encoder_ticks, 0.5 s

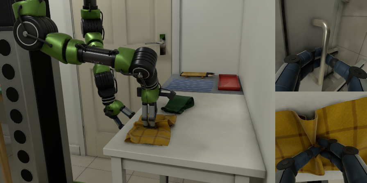R joints -8 0 80 40 -77 89, 445 -100 817, 0 -1 -100, 1 -100 1, 0, tips 0 -9 144, 12 3 146, -12 4 146. L joints -53 -18 74 -10 -51 60, 317 72 726, 76 0 -65, -65 0 -76, 0, tips 0 9 143, 12 0 144, -12 -1 144. Torso joints 772. Base. Camera 659 -854 1154, -31 91 -27, 95 32 -4
1955,2047,2959,2504,1169,3066,0,0,-9,144,12,3,146,-12,4,146,1441,1846,2894,1935,1463,2726,0,0,9,143,12,0,144,-12,-1,144,772,0,0,2048

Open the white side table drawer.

1974,2023,3092,2469,1068,3125,0,0,13,132,12,-16,136,-12,-12,137,1378,1816,2937,1972,1431,2766,0,0,-10,132,12,10,139,-12,10,138,772,0,0,2048
